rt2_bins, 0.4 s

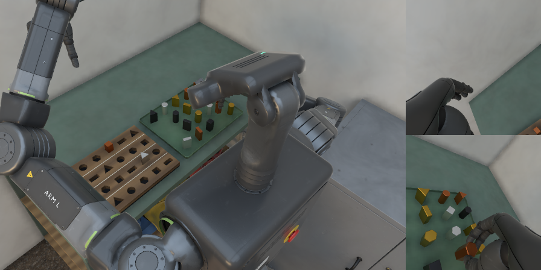R 415 -405 108, 0 0 -100, 76 -65 0, 16, tips 15 33 124, 23 64 125, 6 62 124, -10 41 57, -22 42 51. L 565 49 454, 0 0 -100, -100 0 0, 96, tips 15 12 123, 21 -106 124, 4 -106 125, -13 -107 122, -28 -104 102. Base. Camera -172 323 992, 44 -49 -75, -69 -72 7

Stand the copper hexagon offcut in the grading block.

0 150 198 137 128 127 179 253 128 125 130 129 129 129 128 129 129 128 129 127 128 128 128 128 128 128 128 128 128 0 128 128 128 128 128 128 128 128 128 128 128 128 128 128 128 128 128 128
